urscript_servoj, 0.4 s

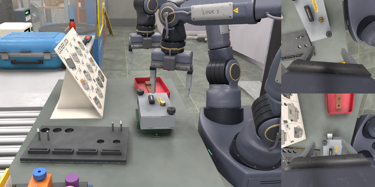R joints -31 12 -6 95 -17 81 114, 394 -131 185, 0 0 -100, -100 -8 0, 90. L joints -13 8 21 103 -19 82 -73, 345 108 183, 0 0 -100, -93 38 0, 90. Torso joints 442. Base. Camera 515 888 505, -10 -92 -39, -100 10 2
servoj([-0.5406, 0.2162, -0.1119, 1.6663, -0.2932, 1.4154, 1.9898]) # right
rq_move(46) # right
servoj([-0.2323, 0.1415, 0.3715, 1.7961, -0.3364, 1.4273, -1.2687]) # left
rq_move(45) # left
set_torso([0.442])
set_base([0.000, 0.000, 0.0000])

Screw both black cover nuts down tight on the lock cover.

servoj([-0.5146, 0.1618, -0.1070, 1.6737, -0.3037, 1.4526, 1.8176]) # right
servoj([-0.2121, 0.1218, 0.3416, 1.7557, -0.3395, 1.4670, -1.1923]) # left
set_base([0.000, 0.000, -0.0001])
